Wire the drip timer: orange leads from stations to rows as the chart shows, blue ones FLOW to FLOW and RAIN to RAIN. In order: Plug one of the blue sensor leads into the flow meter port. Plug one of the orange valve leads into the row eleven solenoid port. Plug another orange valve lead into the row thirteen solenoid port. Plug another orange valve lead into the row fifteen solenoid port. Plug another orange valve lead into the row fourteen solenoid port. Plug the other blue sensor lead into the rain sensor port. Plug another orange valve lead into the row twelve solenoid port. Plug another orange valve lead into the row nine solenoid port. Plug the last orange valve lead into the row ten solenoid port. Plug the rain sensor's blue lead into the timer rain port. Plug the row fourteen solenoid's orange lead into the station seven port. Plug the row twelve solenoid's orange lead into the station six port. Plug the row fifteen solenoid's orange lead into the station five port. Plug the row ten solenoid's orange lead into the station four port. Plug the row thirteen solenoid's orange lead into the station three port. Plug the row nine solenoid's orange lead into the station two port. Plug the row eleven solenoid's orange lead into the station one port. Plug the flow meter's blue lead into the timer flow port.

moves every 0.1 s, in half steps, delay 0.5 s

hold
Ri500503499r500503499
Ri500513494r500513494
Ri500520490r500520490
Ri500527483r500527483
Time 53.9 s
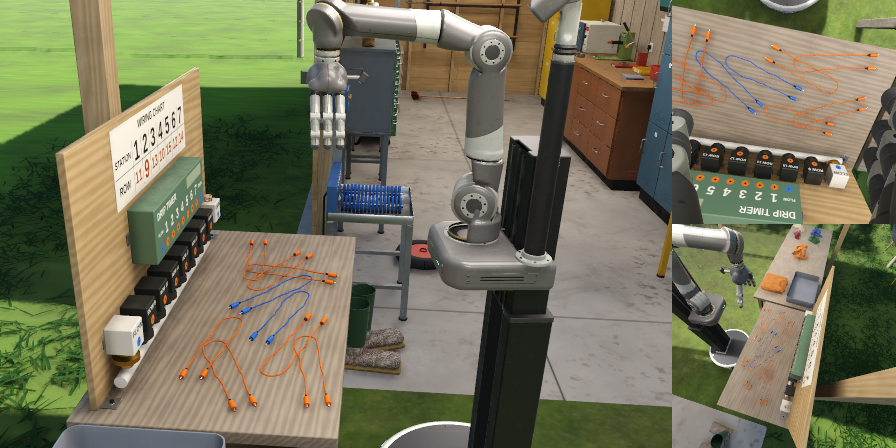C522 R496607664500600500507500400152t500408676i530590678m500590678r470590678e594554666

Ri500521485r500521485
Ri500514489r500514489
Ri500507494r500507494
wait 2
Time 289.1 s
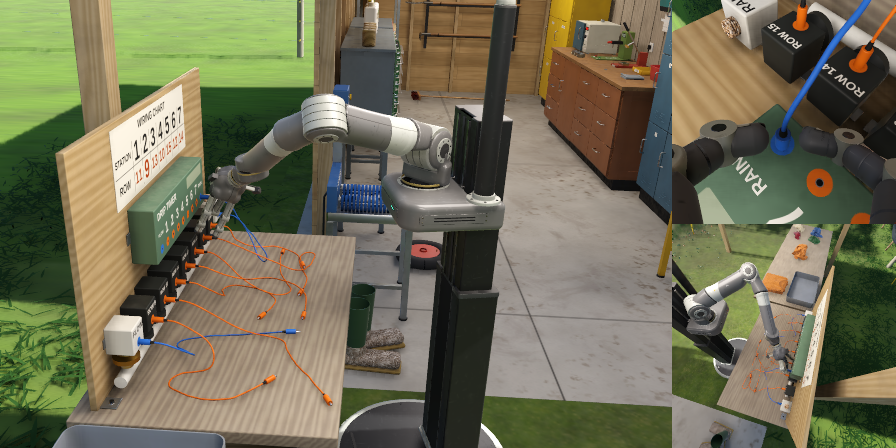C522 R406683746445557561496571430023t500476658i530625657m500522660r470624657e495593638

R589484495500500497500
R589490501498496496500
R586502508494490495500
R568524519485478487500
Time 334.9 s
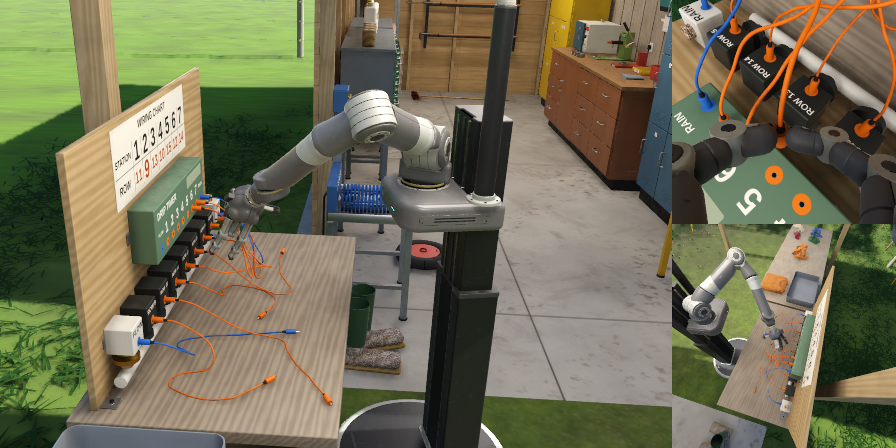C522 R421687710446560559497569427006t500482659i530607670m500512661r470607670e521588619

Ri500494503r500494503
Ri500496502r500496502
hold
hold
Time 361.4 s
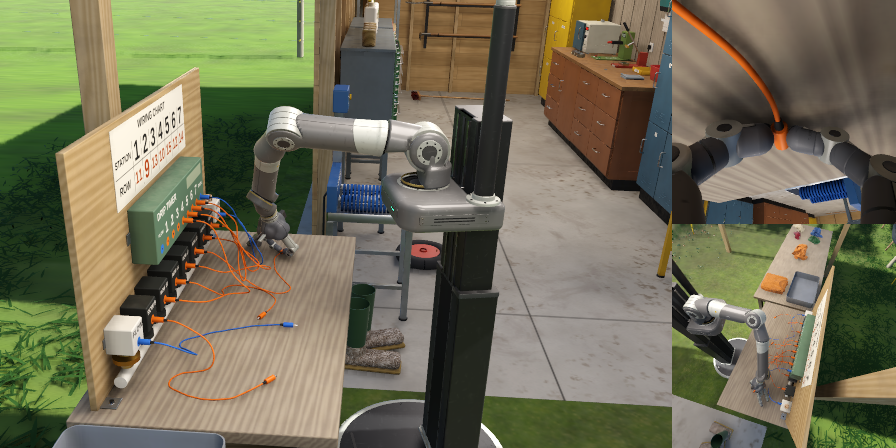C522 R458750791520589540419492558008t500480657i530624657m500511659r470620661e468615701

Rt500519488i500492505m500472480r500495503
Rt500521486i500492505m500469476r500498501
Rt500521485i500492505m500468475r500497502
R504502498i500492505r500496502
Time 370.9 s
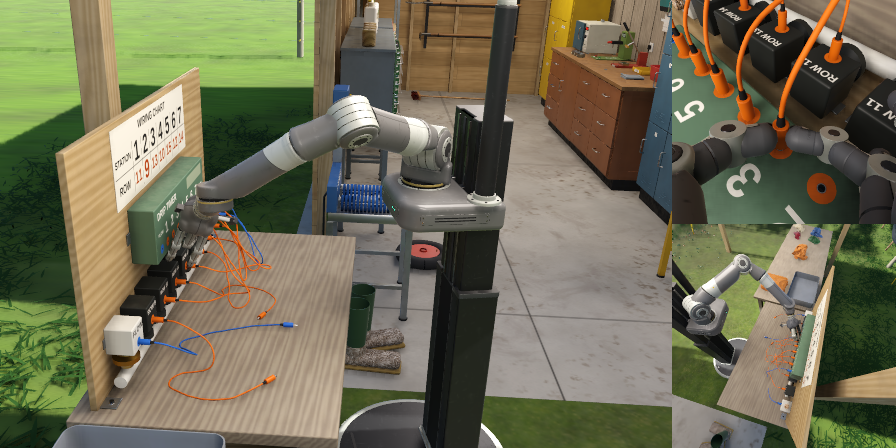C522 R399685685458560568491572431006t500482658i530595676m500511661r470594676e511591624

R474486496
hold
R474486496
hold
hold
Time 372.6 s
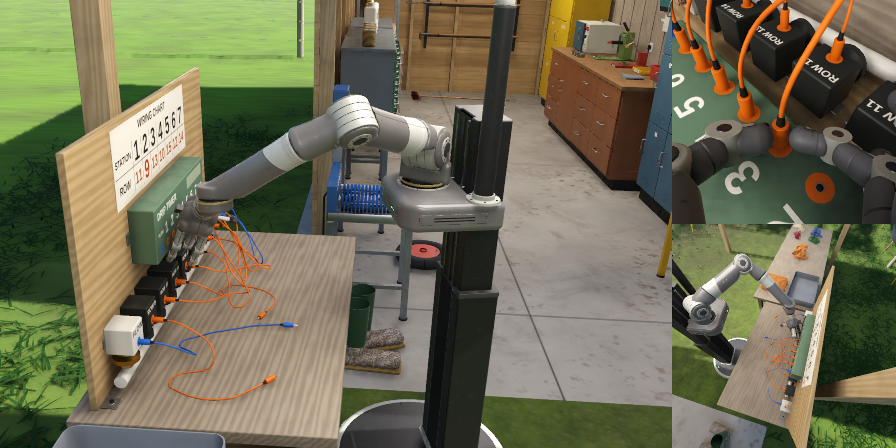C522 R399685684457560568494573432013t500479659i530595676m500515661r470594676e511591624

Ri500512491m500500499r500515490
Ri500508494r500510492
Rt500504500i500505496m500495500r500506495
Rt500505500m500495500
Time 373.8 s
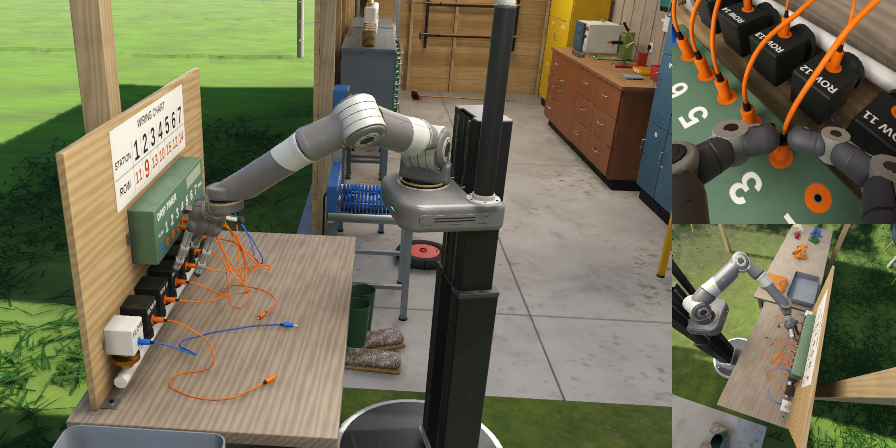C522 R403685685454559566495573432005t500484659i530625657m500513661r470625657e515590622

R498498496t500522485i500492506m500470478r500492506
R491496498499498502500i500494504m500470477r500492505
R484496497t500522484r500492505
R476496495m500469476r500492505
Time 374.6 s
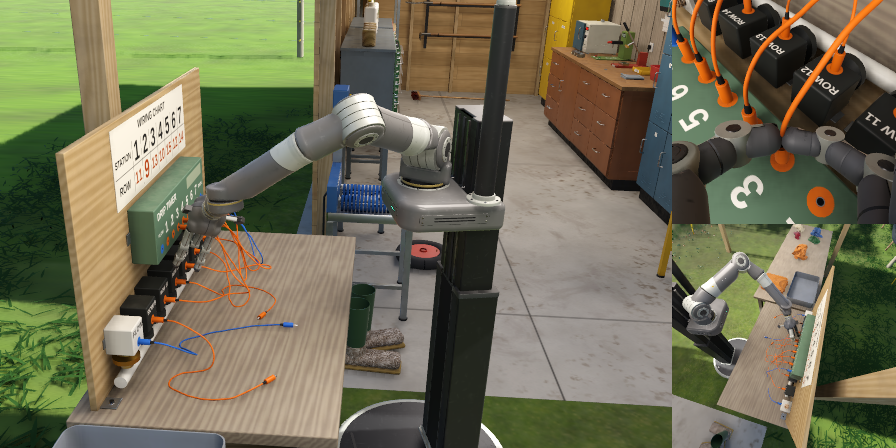C522 R403686686455559566495573431000t500486658i530607671m500508658r470608669e514590623

Rt500522485i500504497m500469478r500497501
hold
hold
R483496498500498500500t500519487i500507496m500472481r500502499
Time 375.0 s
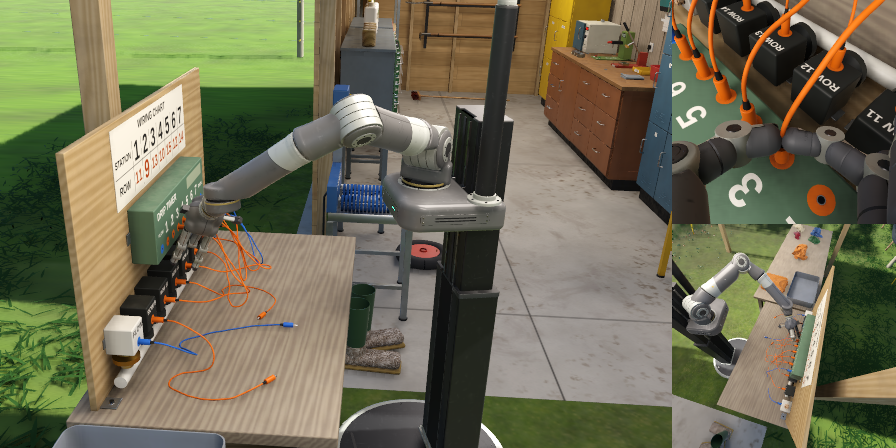C522 R402686686455560567495573432000t500486658i530604673m500508658r470599675e513590623

R494500500t500508494i500508495m500487492r500514493
R496500502500500500500t500495499i500515489m500506500r500517491
Rt500490500i500519485m500513502r500521487
R496500502t500490500m500515503r500516489
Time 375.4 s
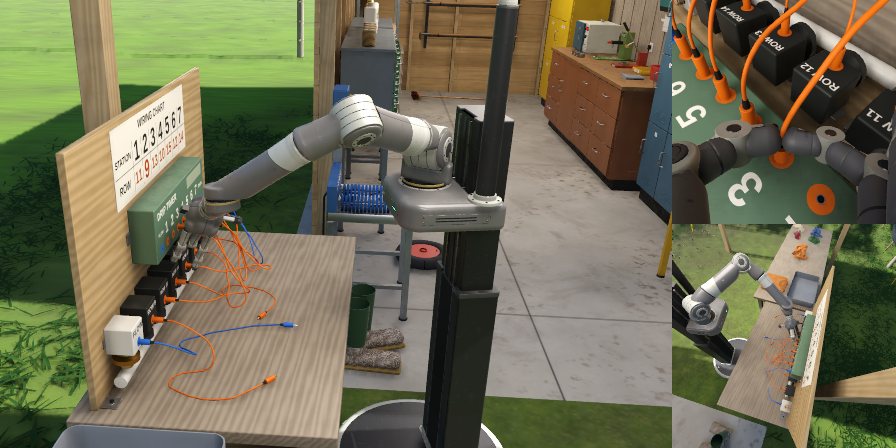C522 R402686686455560567495573432000t500486658i530602674m500508658r470595676e513590624

R497498500t500493501m500514504r500512491
R501494496m500506502
R506488490t500499500i500503497m500500501r500504496
R509484484i500503497m500498500
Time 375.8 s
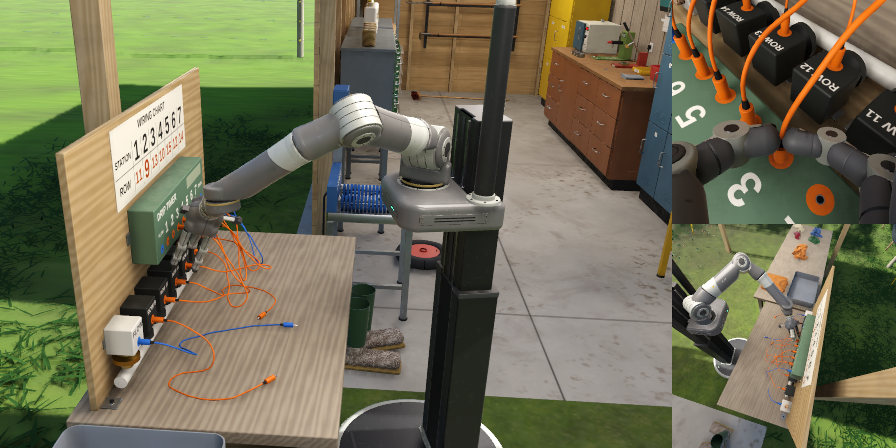C522 R402686686455560567495573432003t500484657i530611668m500510657r470609669e513590623

R511484481t500501500r500501499
R522486487i500503497
R536490495e533488486
R558488497i500503497e548482481
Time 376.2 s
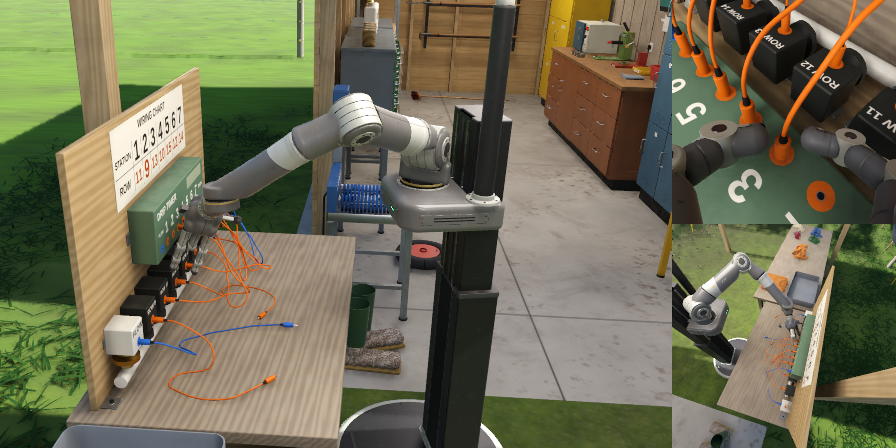C522 R402684685455560567495573432025t500476658i530620661m500524661r470623658e514589623

R575486496i500503497e561472481
R583484495i500503497e568468482
R585484494500502500500e571472485
R584486491498506499500i500505496e569472488
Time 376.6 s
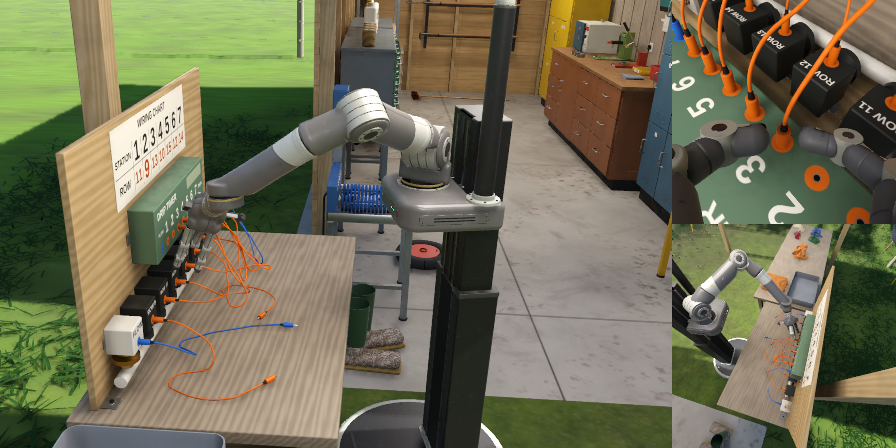C522 R407681682455560566495573431022t500476657i530618663m500522660r470625657e519586621

R578494483497510500500e559476493
R557512465492526501500e521492497
R532532445485542503500i500505496
R515540437482548503500i500505496
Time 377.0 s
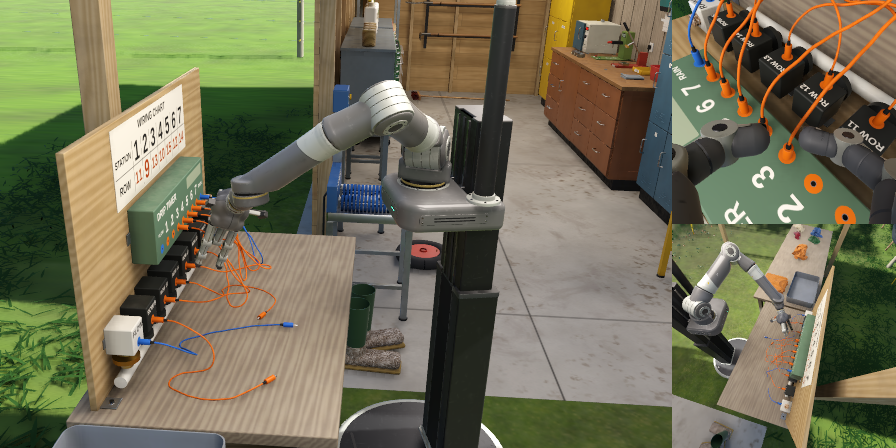C522 R424678681455560566495572431022t500477658i530616665m500522660r470625657e534579618

R512544434482550503500
R514542435482550506500
R514542435481548507500i500502498
R514544435482548508500
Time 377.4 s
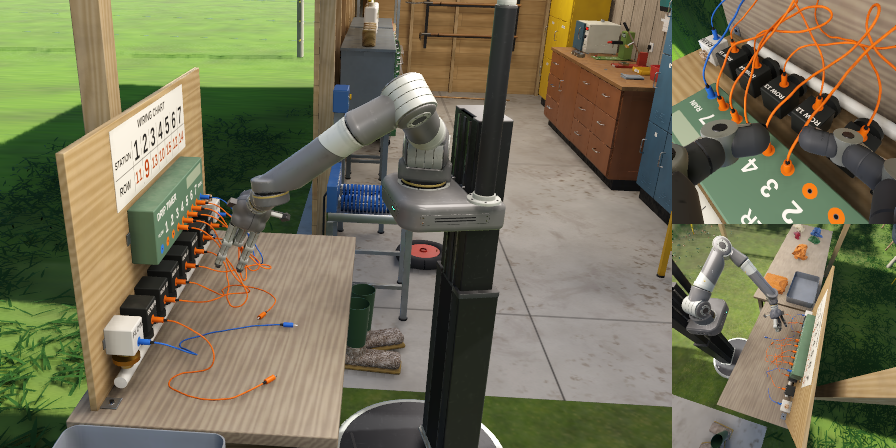C522 R437680674466564569481567428022t500477658i530621660m500522660r470625657e540577616

R514542438484548510500
R514542438484548512500e473542495
R514542438485548514500e476542495
R514542438487548515500e478540494
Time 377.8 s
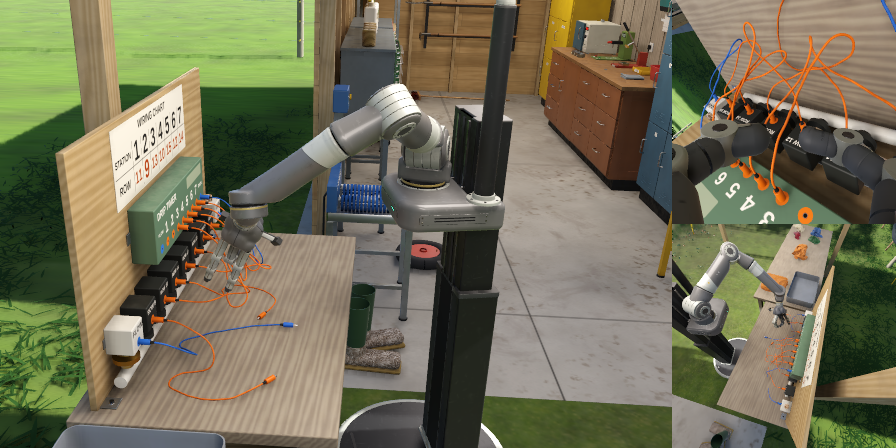C522 R441688661485571569456558431022t500477658i530623659m500522660r470625657e534583616

R514542438487548515500e483536496
R517542438488548516500e487538494
R517540438491548516500
R516540439493546518500
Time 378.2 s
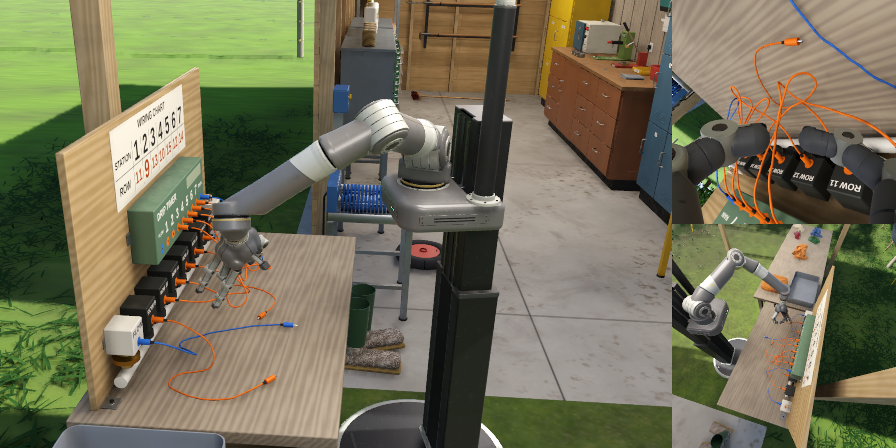C522 R444698647502578563429545446022t500477658i530623659m500522660r470625657e527591615

R516542439494546519500
R518542439496548517500
R518542439497548519500
R517542438499546520500
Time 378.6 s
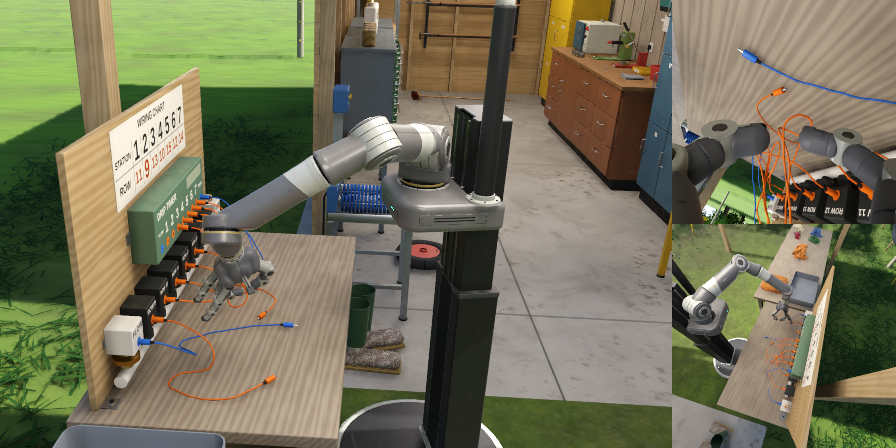C522 R449708631515584552407530477022t500477658i530623659m500522660r470625657e523602613

R518542436501546520500e509550489
R518542436503546518500e508558491
R517542438504546517500
R516538442505544515500
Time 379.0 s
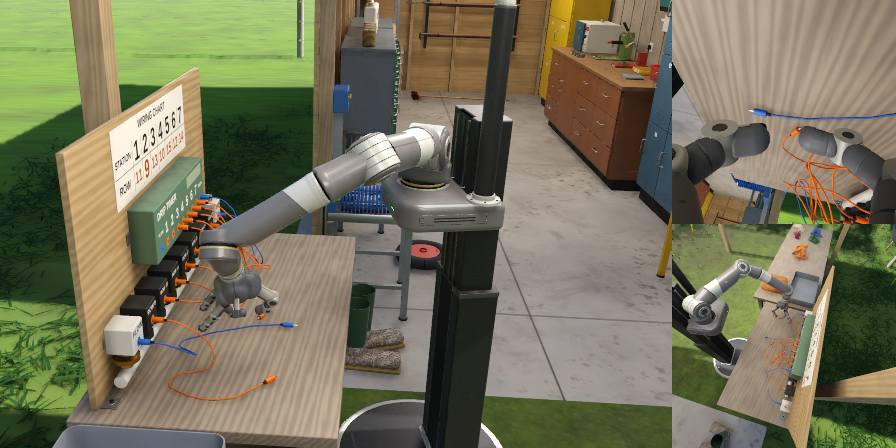C522 R452716619520587545402518508022t500477658i530623659m500522660r470625657e523609612

R515534449505538515500
R511526462504528511500
R507518474503518505500
R502508489500510503500
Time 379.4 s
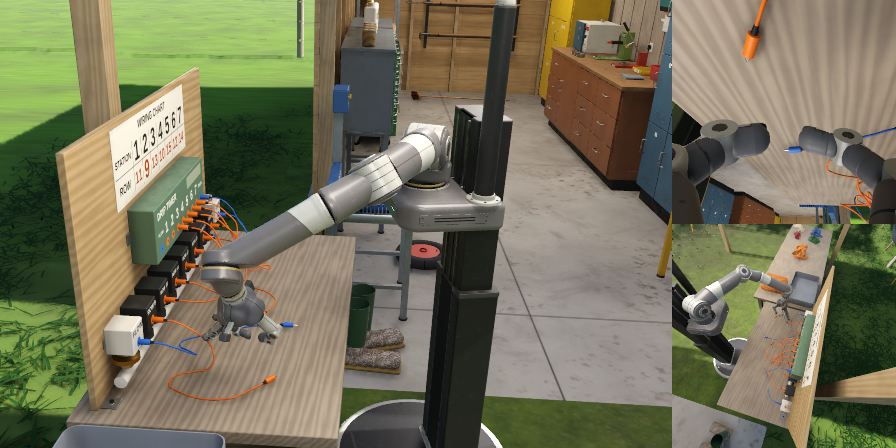C522 R457727603522589540411501546022t500477658i530623659m500522660r470625657e525624610

hold
hold
hold
R503512505
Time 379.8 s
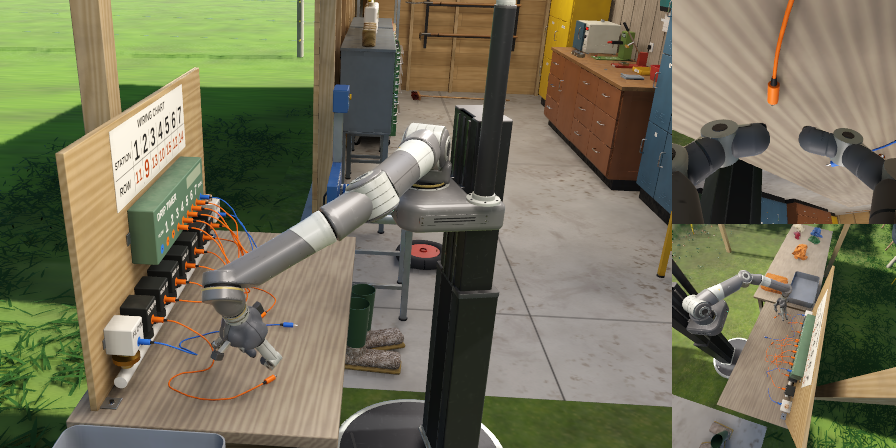C522 R459732595523589539423493564022t500477658i530623659m500522660r470625657e524630610

R508524509
R515540516
R516548519
R512550516
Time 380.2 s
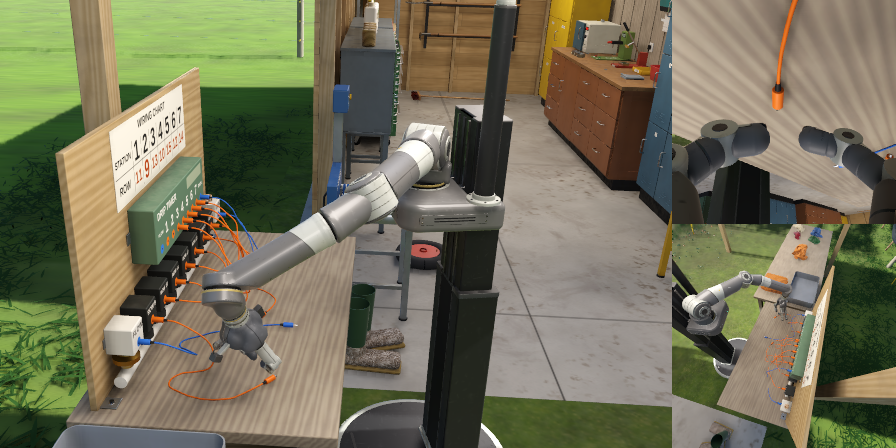C522 R459733594524590538425492566022t500477658i530623659m500522660r470625657e523632611

R508544512
R503536505
R502528501
R500516500
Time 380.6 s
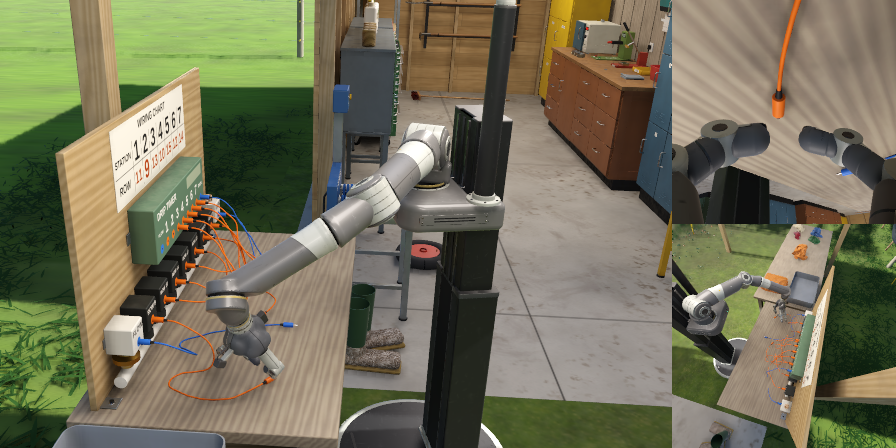C522 R462740597524590538425492566022t500477658i530623659m500522660r470625657e524634610

hold
hold
Rt500504501i500502498m500494500
hold
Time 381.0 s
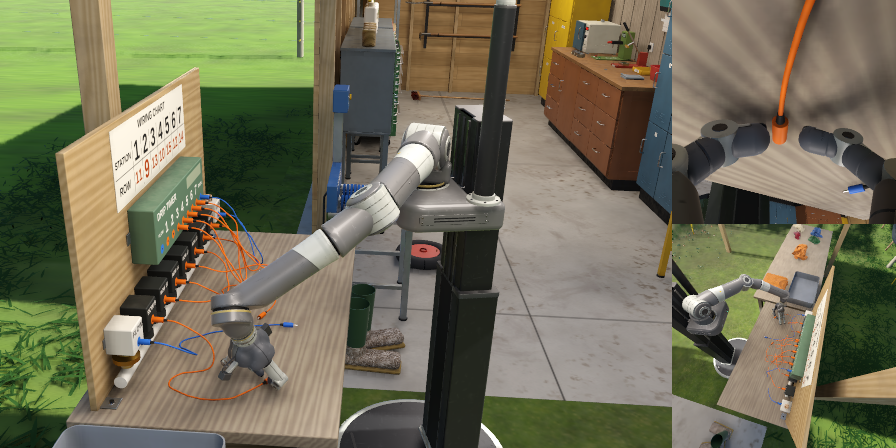C522 R463749599524589538425492566022t500477658i530623659m500522660r470625657e524640611

Rt500504500
Rt500504500m500494500
Rm500494500
Rt500503500m500494499
Rt500502498i500502498m500494496r500499501
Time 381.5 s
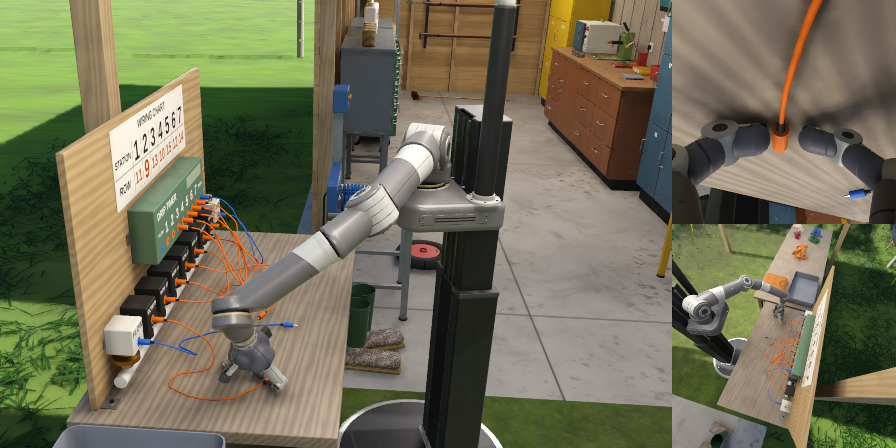C522 R463750598524590538425492566018t500478658i530623659m500519661r470625657e524640611

Rt500510493i500499501m500482488r500494505
Rt500518488i500496504m500472479r500493506
Rt500516490i500492507m500475482r500492506
Rt500515490i500491507m500476483r500492506
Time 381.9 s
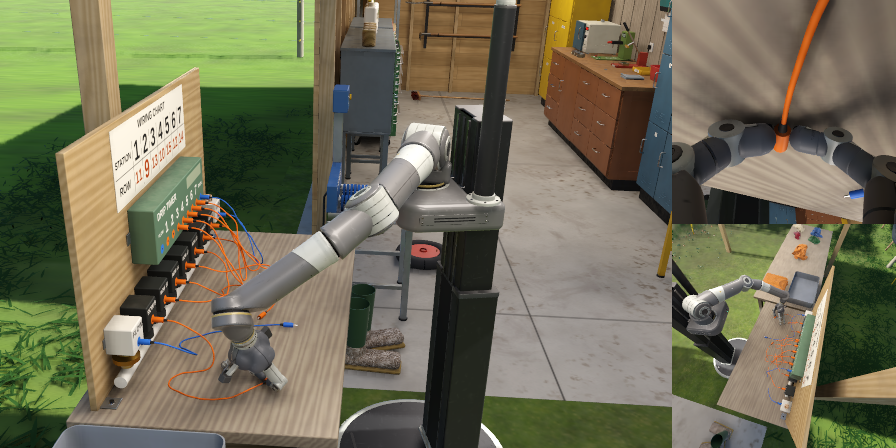C522 R463750598524590538425492566008t500482658i530622659m500513661r470625657e524640611

Rt500517489i500491507m500473481r500492506
R503492500t500519487i500491507m500470478r500492505e505500497
R503476500t500520486i500492506m500469477r500492505
R500458503498498496500t500522485i500494504m500467475r500492505
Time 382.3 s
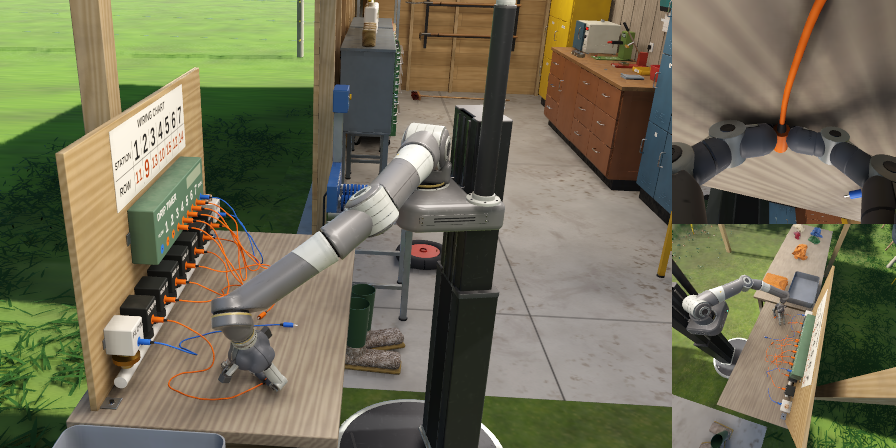C522 R463750599523590538425492566007t500482658i530621660m500512660r470620661e524640611

R494440510498494496500t500521486i500497502m500469477r500492505
R488438524495482493500t500518488i500497502m500473481r500492504
R477446538492466488500t500515491i500494504m500477486r500491504
R470456550492454485500i500496502m500478486r500492504
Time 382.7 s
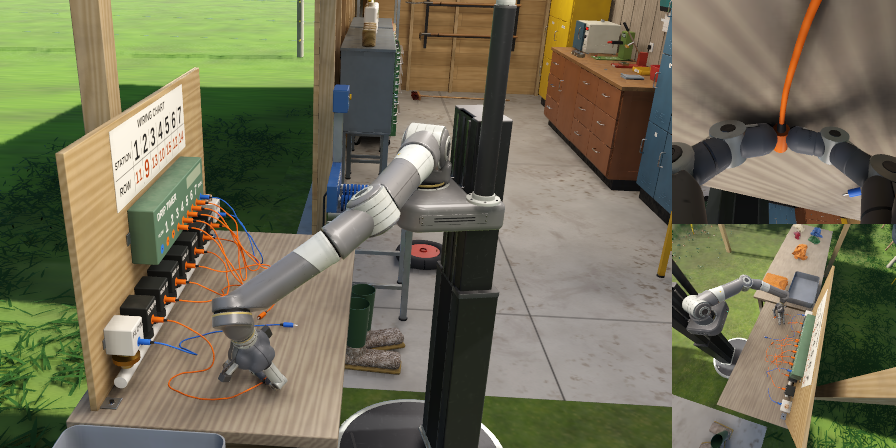C522 R463748599523590538425491566006t500482658i530613667m500512660r470609669e526639610

R466458558493450483500t500517489i500500499m500475483r500494503e488456505
R469458558494452482500t500519488m500472480r500497501e485460508
R467458556496452480500t500521486i500506496m500469477r500500499
R466458558497450482500t500522484m500467474r500501499
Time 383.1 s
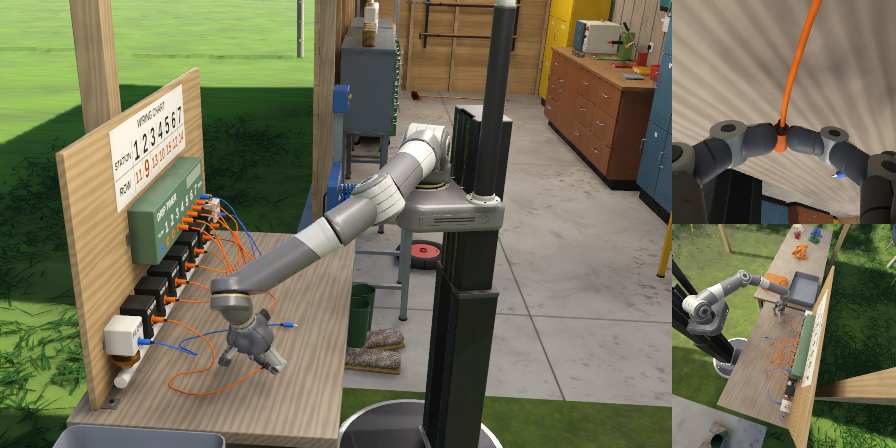C522 R462738601523590537421495561006t500482658i530608670m500512660r470601674e527630609

R467460556500450482500
R468458555503452481500r500501500
R468458555503452481500i500506496
R467460556504452483500
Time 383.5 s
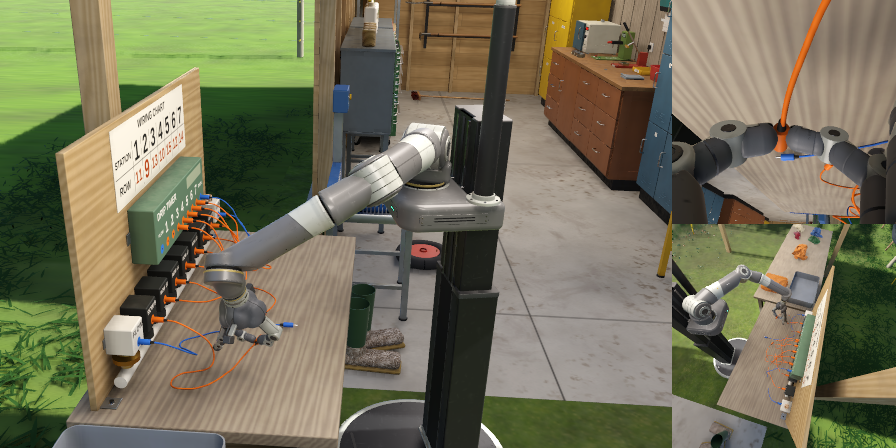C522 R455728613520590539405509529006t500483658i530601675m500512661r470593677e525619610

R468460555507450482500e495474509
R468458555507450482500e498478506
R468460555510452482500e499476507
R470460556512452484500e503474505
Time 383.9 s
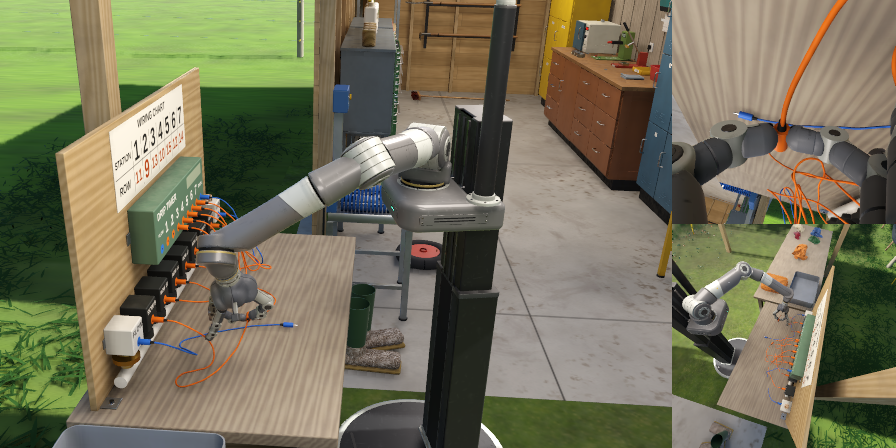C522 R447718627517587547404525487006t500483658i530602674m500512661r470594676e519608614

R470460556513452485500e510472504
R470458553515452489500
R471460555515450489500
R470460556516450490500
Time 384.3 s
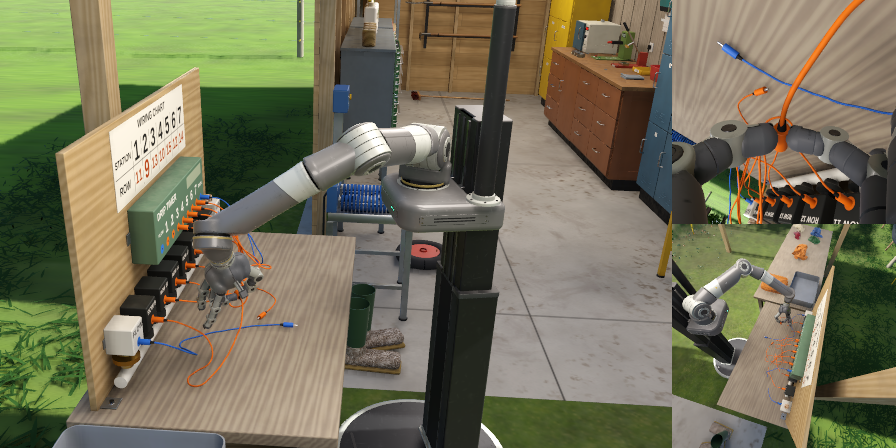C522 R439709639509583555420539455006t500483658i530602674m500512661r470594676e518602616

R470460556518452492500
R471460555519452493500
R473460556520450496500
R468462552518454497500
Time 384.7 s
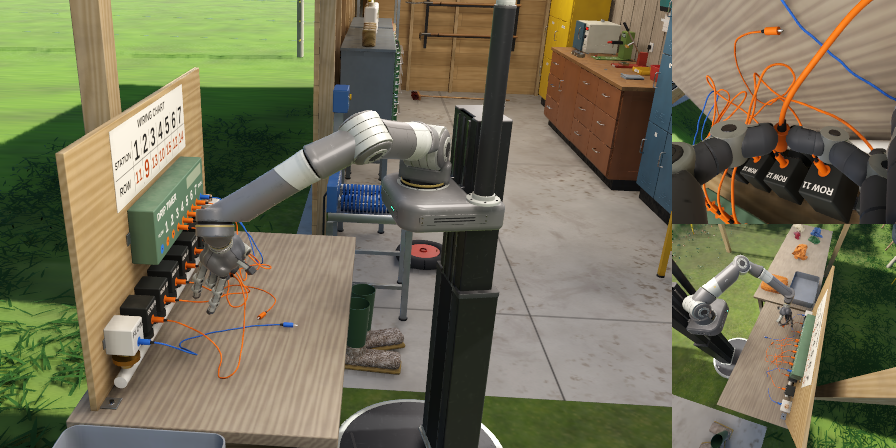C522 R432700651496577564446552434006t500483658i530602674m500512661r470594676e520595617

R459468544514464499500
R455480530510476501500
R457492516504488501500t500521485m500468476
R469498505
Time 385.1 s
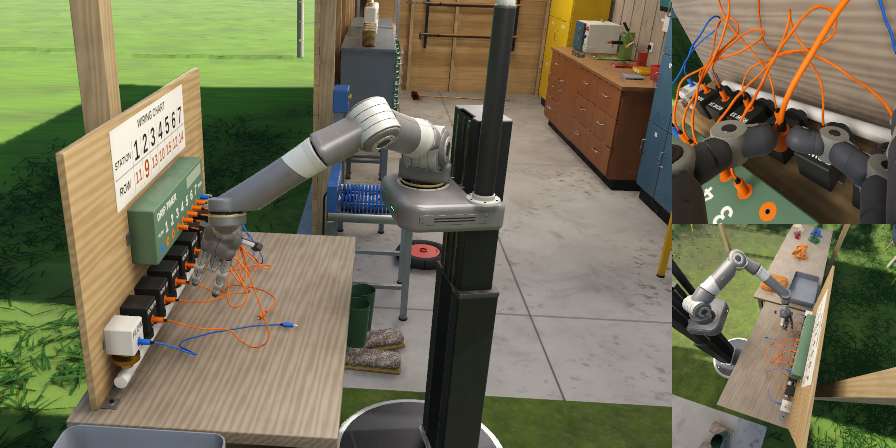C522 R426692662479571568473562427006t500483658i530602674m500512661r470594676e523589617

Rt500519487i500504497m500472480r500498501
Rt500516489i500502499m500476484r500494502
Rt500512492m500481489
Rt500511493i500504497m500483490r500498501
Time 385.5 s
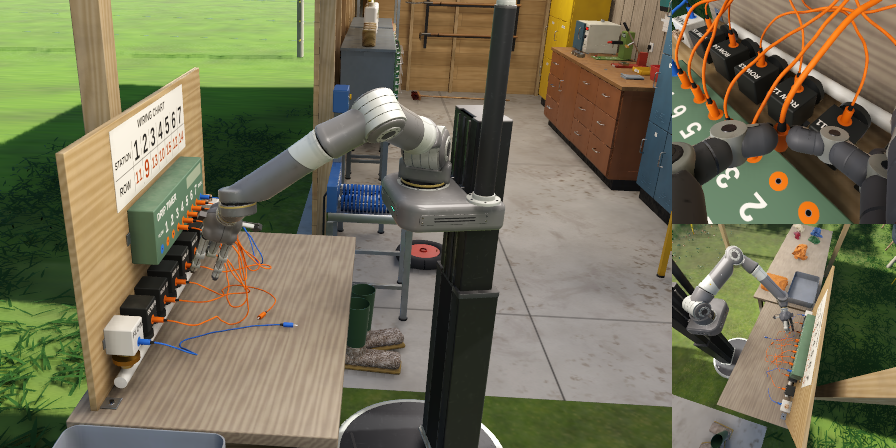C522 R417685672461564566494570429006t500483658i530602674m500512661r470594676e525586618

Ri500504497r500503499
hold
hold
Ri500507496r500503499
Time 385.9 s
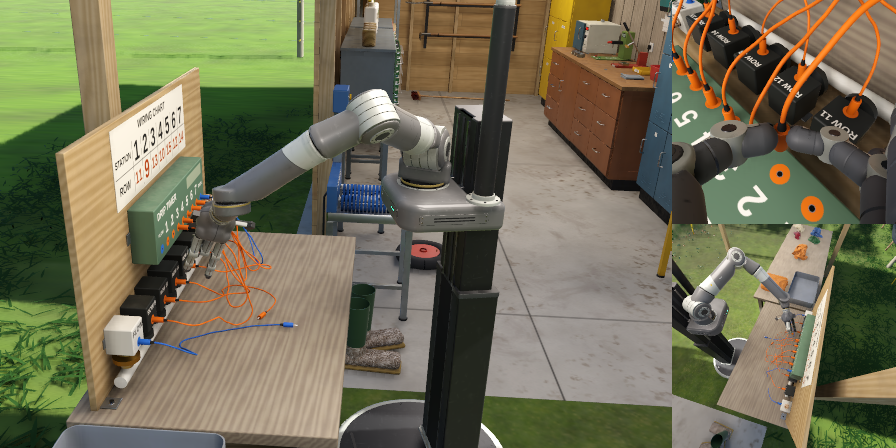C522 R413685672460564566495571429006t500483658i530601675m500512661r470592677e523586619

hold
hold
hold
hold
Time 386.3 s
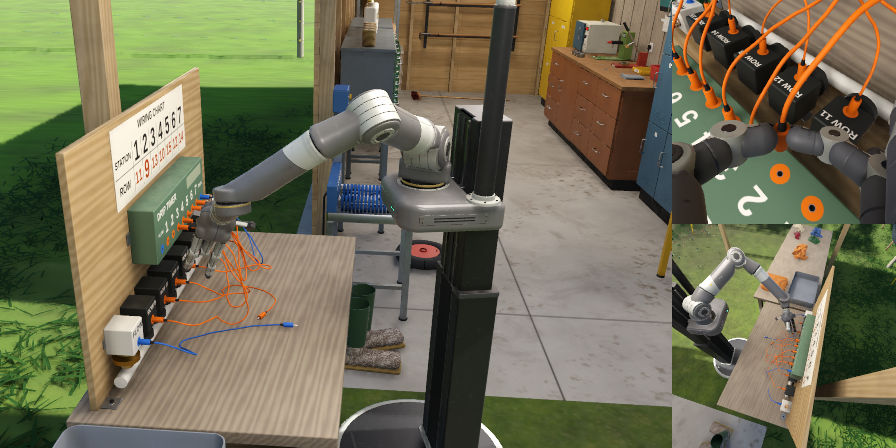C522 R413685672460564566495571429006t500483658i530601675m500512661r470591677e523586619

R497498500
R486496498500502497500e490508502
R473496498501502496500e477510509
R463496497501502496500e467510514
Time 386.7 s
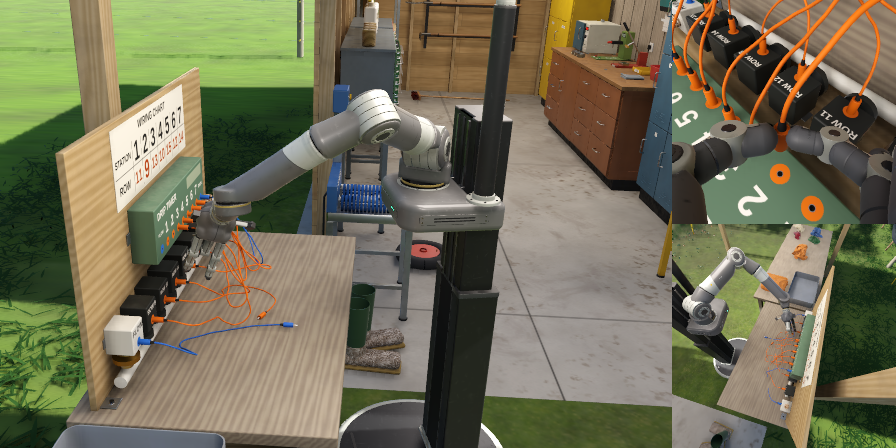C522 R413685672460564566495571429006t500483658i530606672m500512661r470594677e523586619

R460496497e466510515
R466496500498500499500e473510513
R475498502
R486500501
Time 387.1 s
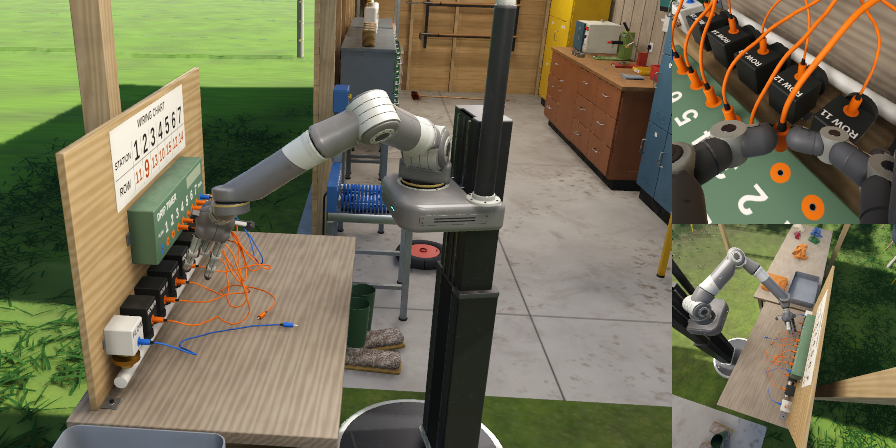C522 R411685672461564566496571429006t500483658i530607671m500512661r470594677e520588620

hold
R500500500
hold
hold
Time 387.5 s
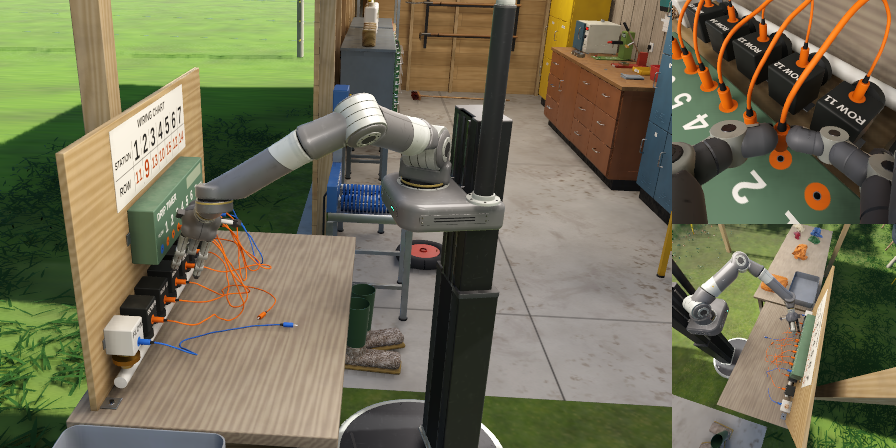C522 R404684672463565567496571429006t500483658i530607671m500512661r470594677e514590623

hold
R497500500
R492500501
R487500499
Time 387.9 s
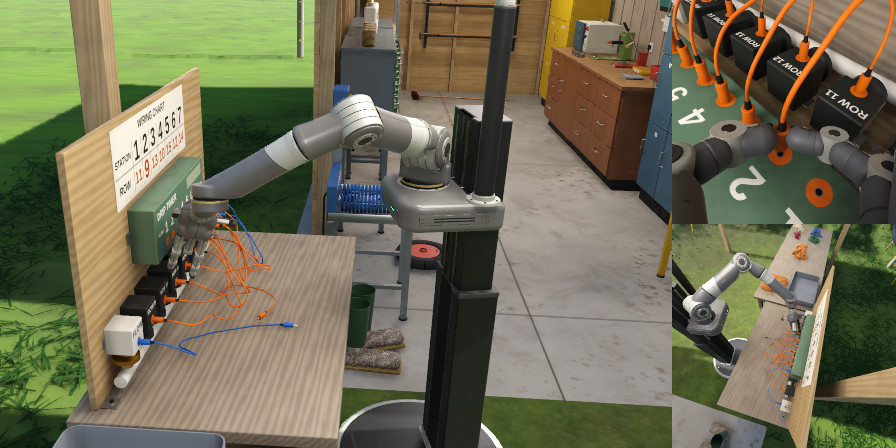C522 R402684672463565567496571429006t500483658i530607671m500512661r470594677e514590623

R487500499
R492500501
R496498502
R497498500500500500500
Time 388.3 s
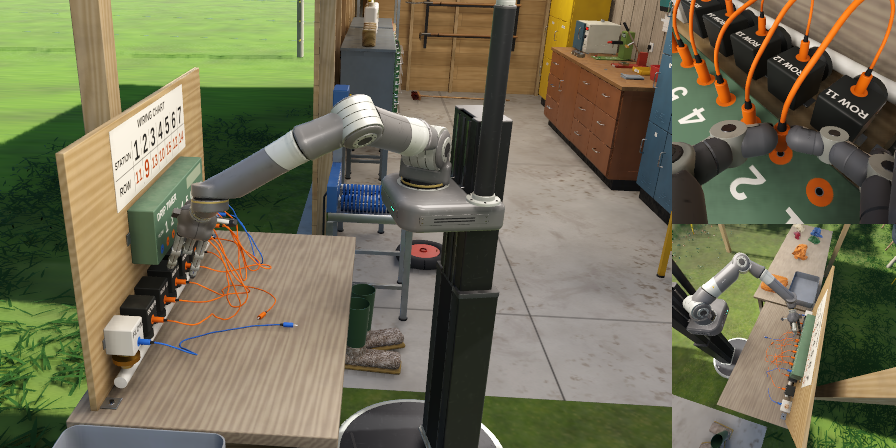C522 R402684672463565567496571429006t500483658i530607671m500512661r470594677e513591623

R494498500t500513491i500501499m500480487
Rt500515490m500477485
R494498500t500517488m500474481
R492498501t500519487m500471479
